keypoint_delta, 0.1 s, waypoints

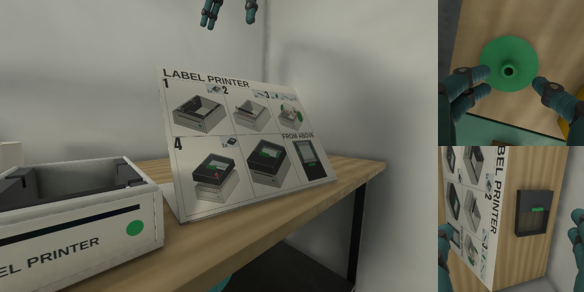R 17 -240 420, -20 95 25, -62 -32 72, 126, tips 0 -75 146, 12 74 147, -12 74 147. L -740 84 248, 0 100 1, 82 0 -57, 46, tips 0 32 145, 12 -31 147, -12 -30 147. Base. Head 6 7. Camera 146, 0 12 99, 100 0 0

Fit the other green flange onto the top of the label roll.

R501499500499501500498501499 L500508500503500498495499503t500500500i500499500m500499500 B500500500 E499500
